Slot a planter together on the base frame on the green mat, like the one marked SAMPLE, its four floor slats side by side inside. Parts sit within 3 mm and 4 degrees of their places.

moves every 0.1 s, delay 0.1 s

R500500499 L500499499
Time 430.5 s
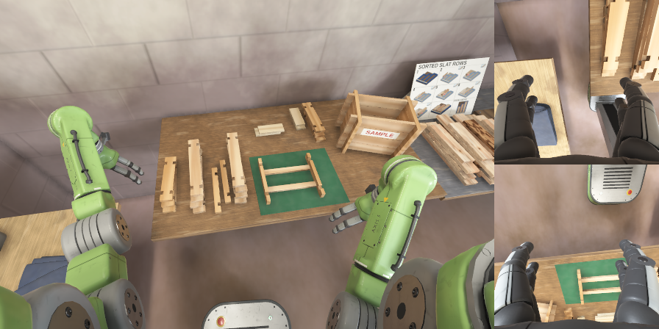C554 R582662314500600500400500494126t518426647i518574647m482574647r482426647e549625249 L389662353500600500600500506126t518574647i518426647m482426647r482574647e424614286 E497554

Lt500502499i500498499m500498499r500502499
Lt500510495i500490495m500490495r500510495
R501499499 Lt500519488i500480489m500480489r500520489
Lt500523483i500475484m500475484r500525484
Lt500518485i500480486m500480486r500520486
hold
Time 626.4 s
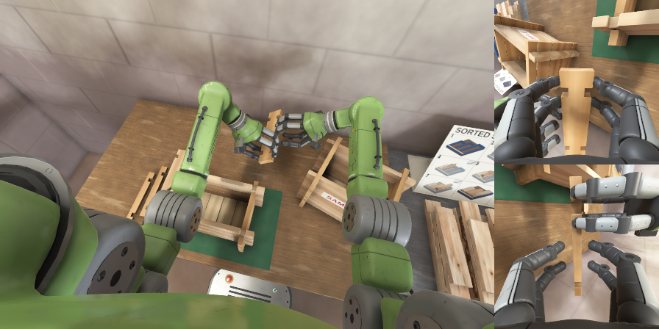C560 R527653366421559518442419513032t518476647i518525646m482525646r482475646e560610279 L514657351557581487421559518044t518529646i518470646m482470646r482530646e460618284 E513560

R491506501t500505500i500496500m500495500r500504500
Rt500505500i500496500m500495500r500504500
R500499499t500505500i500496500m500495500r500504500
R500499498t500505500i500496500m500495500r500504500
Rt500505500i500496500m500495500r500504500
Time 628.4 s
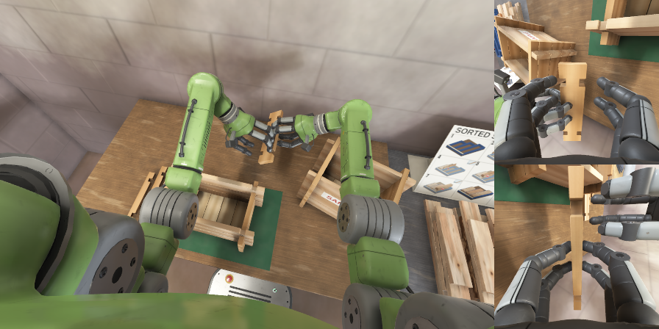C560 R521656365423562517440421514008t518489646i518513646m482512646r482488646e556611276 L504652353555582488419557518060t518538646i518462646m482462646r482538647e457614285 E513560

R478498450495500478500 L449518509502500510500
R474497441494500475500 L446522509502500511500
R474497438493500474500e481500456 L446522510503500511500e495502505
R474499439493500473500 L447523511503499511500
R475500439493500473500 L447523512503499512500
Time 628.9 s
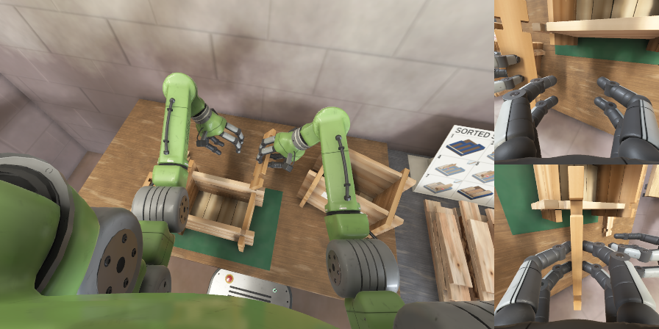C560 R512656338454588511414453521008t518489646i518513646m482512646r482488646e547612253 L478662359541591491411542519061t518538646i518462646m482461646r482538647e453616289 E513560

R475500440493500474500 L447523512503499512500
R476500442493501475500e495491488 L447523511503499512500e490517509
R480502451494500479500 L447523511503499512500e489518509
R485504464495500484500 L447523510503500512500
R492507479496500491500 L449522505503500511500
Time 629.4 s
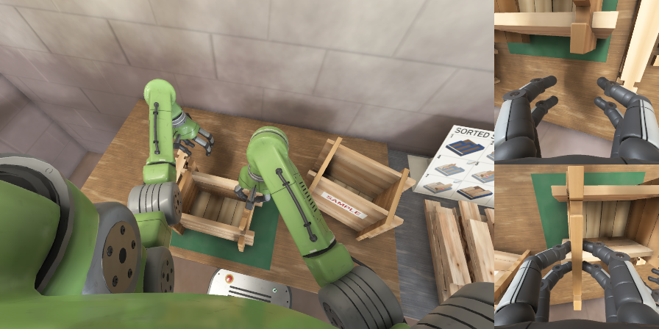C560 R501657311494600503403494525008t518489646i518513646m482512646r482488646e543609244 L450674365523597495405523519061t518538646i518462646m482461646r482538647e447622293 E513560

R497508491 L452521499503499512500
R501508497 L458520484503499512500
R501505498500500500500 L465519471503499511500
L474519468503500509500
L483518474502500507500
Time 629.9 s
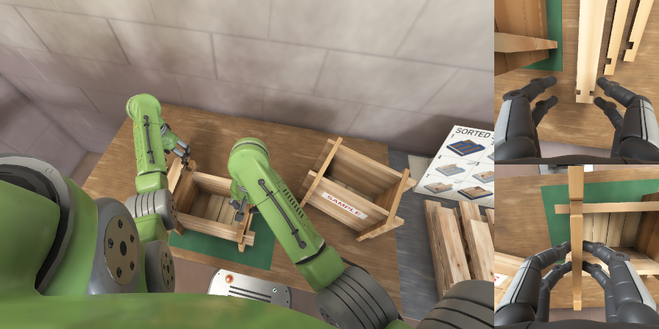C560 R500661307500600500403500525008t518489646i518513646m482512646r482488646e543610244 L427685359505600499402505519061t518538646i518462646m482461646r482538647e445629283 E513560

L492514485
L498510495
L500504500
hold
hold
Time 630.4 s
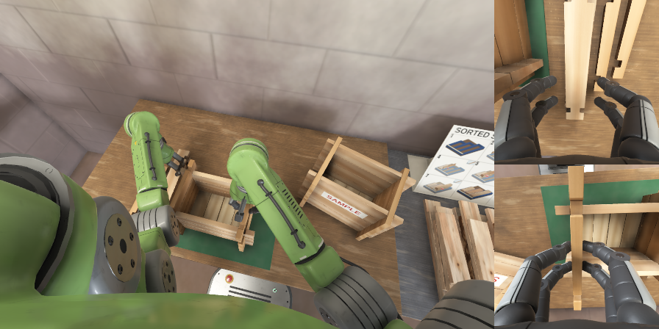C560 R500661307500600500403500525008t518489646i518513646m482512646r482488646e543610244 L423691354501600500402501519061t518538646i518462646m482461646r482538647e446632281 E513560

hold
L501499498
hold
hold
hold
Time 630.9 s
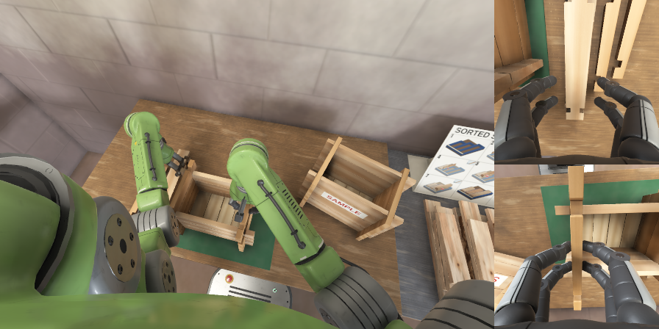C560 R500661307500600500403500525008t518489646i518513646m482512646r482488646e543610244 L424691354501600500402501519061t518538646i518462646m482461646r482538647e446632281 E513560

hold
hold
R502499499 L501499499
hold
hold
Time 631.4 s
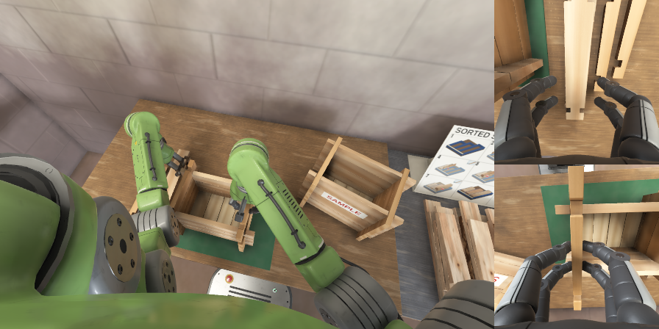C560 R500661307500600500403500525008t518489646i518513646m482512646r482488646e543610244 L424691354501600500402501519061t518538646i518462646m482461646r482538647e446632281 E513560

L501499499
hold
R501500498 L501500499
R501502499500499500500 L501504499
R502504499 L501510499500501501500
R502506499500499500500e500509501 L501519498e501501500
R501507499e500507500 L501526498500501500500e500506499
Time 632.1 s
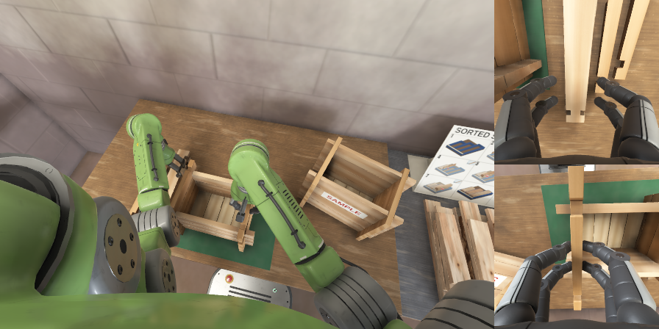C560 R500662307500600500403500524008t518489646i518513646m482512646r482488646e543612244 L424696354500600500402500520061t518538646i518462646m482461646r482538647e446632281 E513560

R500508499 L501526498
R501508499 L500521499
R500506499 L500512500
R501505498 L501507499
R501505498 L501502499
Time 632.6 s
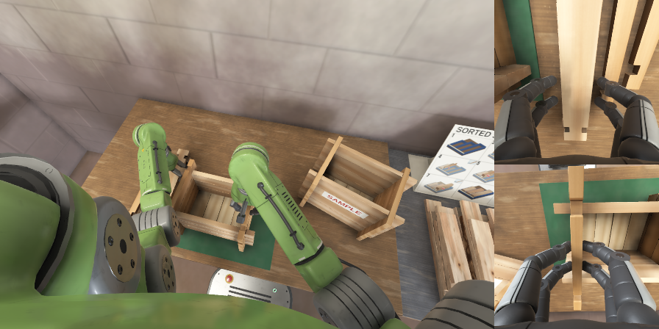C560 R500665307500600500403500524008t518489646i518513646m482512646r482488646e543612244 L424704354501600499402501521061t518538646i518462646m482461646r482538647e446634281 E513560

R501505499
R500505499
R500504499
R500504498
R500504498
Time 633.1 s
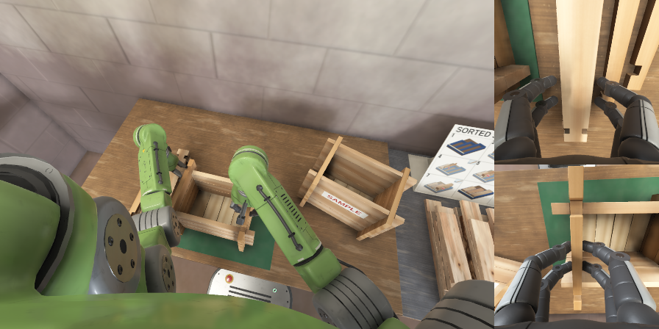C560 R500668307500600500403501524008t518489646i518513646m482512646r482488646e543614244 L424705354500600500402500521061t518538646i518462646m482461646r482538647e446634281 E513560

hold
R501501499
R501500499
hold
Rt500525486i500464478m500466480r500534479 Lt500497500i500503500m500503500r500497500
Rt500509496i500486495m500487495r500513495 Lt500495500i500505500m500505500r500495500
R501499499t500499500i500500501m500500501r500500501 L501500499
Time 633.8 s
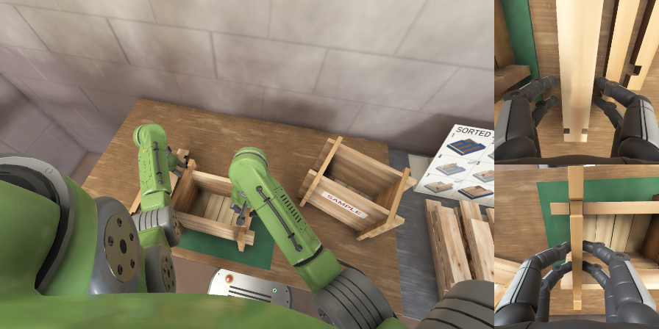C560 R500669307500600500403500524008t518489646i518513646m482512646r482488646e543614244 L424705354500600500402500521060t518538646i518462646m482462646r482538647e446634281 E513560

Rt500499500i500501500m500501500r500499500 Lt500496500i500505500m500505500r500495500
R501499499t500499499i500501499m500501499r500499499 Lt500496500i500505500m500505500r500495500
R501496499t500498499i500502499m500501499r500499499 Lt500496500m500505500r500495500
R500490499t500494500i500505500m500505500r500495500 Lt500496500i500505500m500505500r500495500
R500481500501499501500t500487500i500512500m500513500r500487500 Lt500498500i500503500r500496499
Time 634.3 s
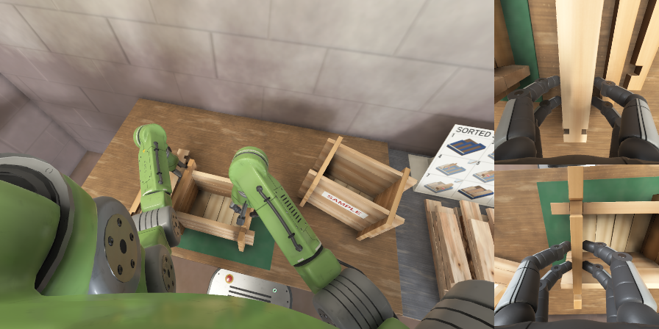C560 R500668307500600500403500524014t518486646i518516646m482515646r482485646e543614244 L424705354500600500402500521047t518532646i518468646m482468647r482532647e446634281 E513560

R499475503501498502500m500512500 Lt500493499i500511498m500511498r500488498
R496475513501495506500t500493500i500507500m500508500r500492500 L500496499t500488497i500519495m500519495r500481495
R493478524502491511500 L500492499t500486496i500521494m500521494r500479494
R490483534502487517500 L501483501
R488486540502484520500 L502473503500498498500
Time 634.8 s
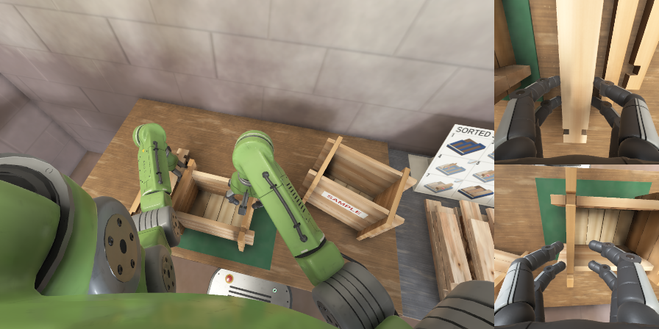C560 R497657315489599502402489514037t518473646i518526647m482527646r482474646e542611250 L424703354500600500402500521044t518530646i518470646m482470647r482530647e446633281 E513560

R487487544501483521500 L503459508499495494500
R487487544500483521500 L505449514498492489500
R487487545499483521500 L506442520498489485500
R487487545498483521500 L507440522498487483500
R486487545497483521500 L507438523499486482500
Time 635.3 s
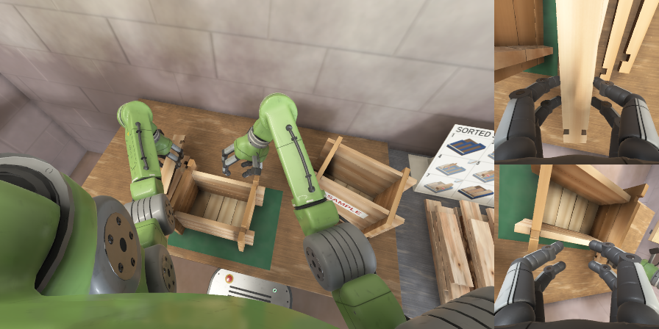C560 R489650337455589491412454486037t518473646i518527647m482527646r482474646e539607273 L427680361517599500402517508044t518530646i518470646m482470646r482530646e441622290 E513560

R486488542496484521500 L509439522499486481500
R486493533496488517500 L517447517500486481500
R487499521497492512500 L528458509501486481500
R489504508499496506500 L543474498503486481500
R493505498 L554488490504486482500
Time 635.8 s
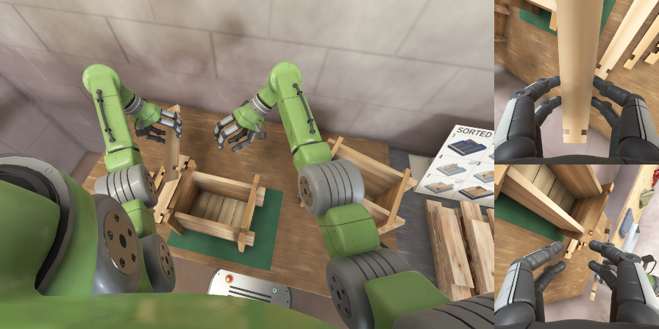C561 R481647353436571472434430473037t518473646i518527647m482527646r482474646e538598295 L437654369546588509413547485044t518530646i518470646m482470646r482530646e439610291 E513560

R496503495 L559499485504486482500
R499501496501500500500 L555504486505487483500
L538509491504490487500
L521511496503494491500
R500500500 L509507499
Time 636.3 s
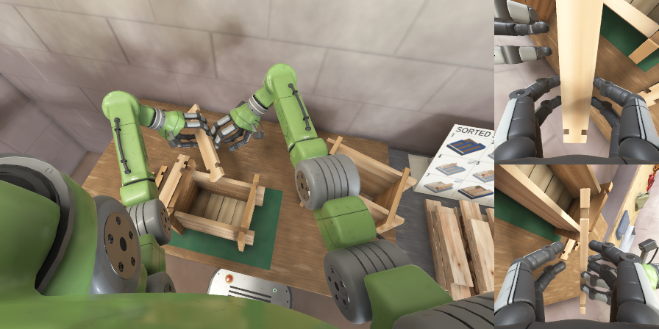C560 R479648354435571472435430472037t518473646i518527647m482527646r482474646e536599296 L460654366562574526431567473044t518530646i518470646m482470646r482530646e446618278 E513560

hold
L501499498500500499500
hold
hold
hold
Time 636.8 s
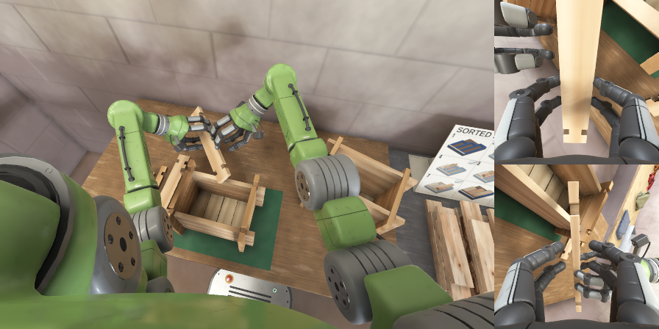C560 R480648354435571472435430472037t518473646i518527647m482527646r482474646e537599295 L463656365565571528435571472044t518530646i518470646m482470646r482530646e447619275 E513560

hold
R501499498 L501499499
hold
hold
hold
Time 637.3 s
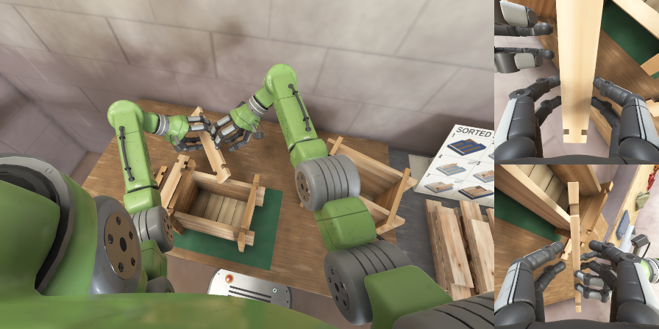C560 R480648353435571472435430472037t518473646i518527647m482527646r482474646e537599295 L463656365565571528435571472044t518530646i518470646m482470646r482530646e447619275 E513560

R494507496t500504500i500495500m500496500r500504500
R487515494
R485517493501500501500t500504500i500495500m500496500r500504500
R489513495t500504500i500495500m500496500r500504500
R494508496t500504500i500495500m500496500r500504500
